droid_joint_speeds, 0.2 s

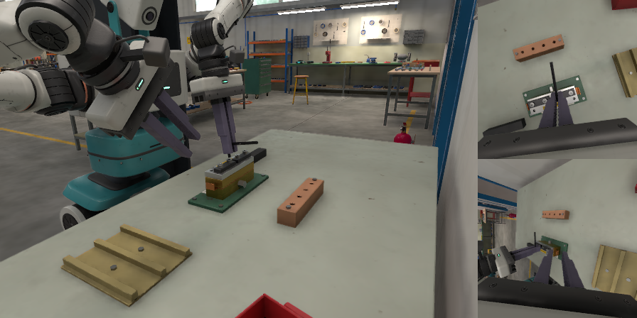R joints 108 65 -94 86 -42 85 25, 469 -243 994, -1 70 -71, -1 -71 -70, 23. L joints 136 2 -118 97 -55 63 71, 416 -40 922, 20 -3 -98, -14 -99 0, 5. Torso joints 237. Base. Camera 819 -623 1137, -52 79 -33, 84 54 -3

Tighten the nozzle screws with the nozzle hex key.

[0.00, 0.01, 0.00, 0.00, 0.00, 0.00, 0.00, 0.82, 0.00, -0.02, -0.03, 0.05, -0.04, -0.08, 0.10, 1.00, 0.000, 0.000, 0.000, 0.00]
